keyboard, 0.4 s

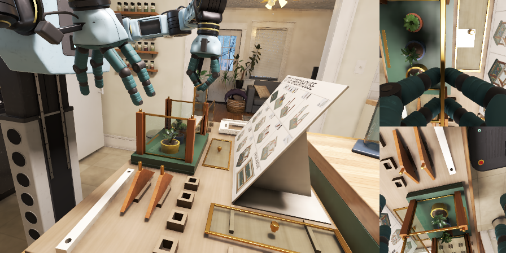R -138 58 387, 14 95 28, -89 0 45, 112, tips 19 -66 131, 19 66 131, -19 66 131, -19 -66 131. L 41 61 599, -2 100 1, 97 2 -23, 0, tips 19 7 130, 19 -7 130, -19 -7 131, -19 7 130. Base. Camera 295, 2 30 95, 100 -7 0

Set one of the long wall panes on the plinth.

L> f56 j1 thumb 0 3 2 index 0 -3 4 middle 0 -4 4 ring 0 4 3
